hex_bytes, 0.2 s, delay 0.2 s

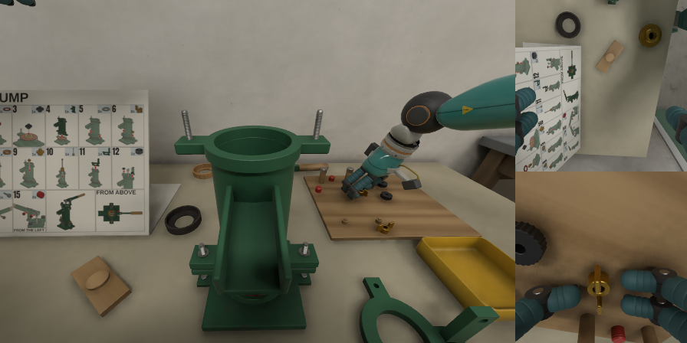R 269 297 404, -14 95 28, -90 -1 -43, 30, tips 0 -24 129, 12 23 130, -12 23 131. L -257 -70 194, -1 100 1, 2 1 -100, 114, tips 0 67 146, 12 -65 147, -12 -65 147. Base. Head 0 30. Camera 310, 0 50 87, 100 0 0

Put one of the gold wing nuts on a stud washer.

800800800800800800D6F80084C8008007C47F98007BF80180080080080080080017B800800800800800800800800800800800800800800
